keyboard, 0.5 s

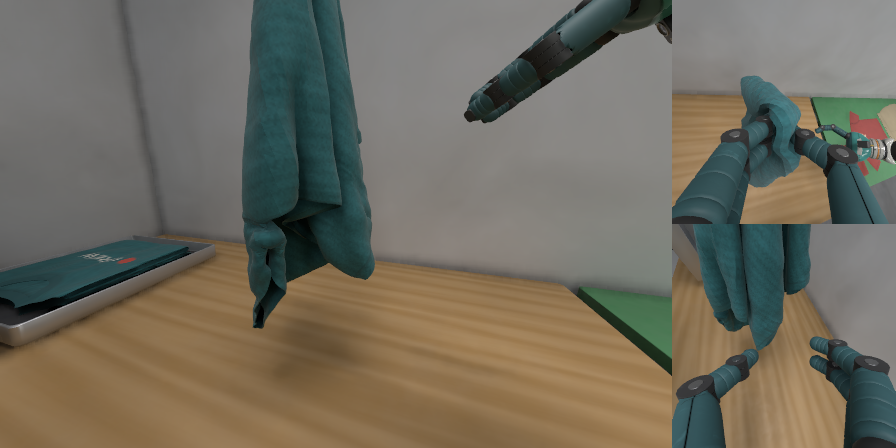R 152 -59 260, -58 59 56, 55 -22 80, 56, tips 0 -37 145, 12 36 147, -12 36 147. L -57 -291 320, 56 65 51, 81 -29 -51, 0, tips 0 8 145, 12 -3 147, -12 -3 147. Base. Head -2 14. Camera 295, 0 24 97, 100 0 0

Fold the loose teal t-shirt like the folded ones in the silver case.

R> d6 f25 w5 i3 e1 j5 L> d6 r31 w9 i11 e13 j4
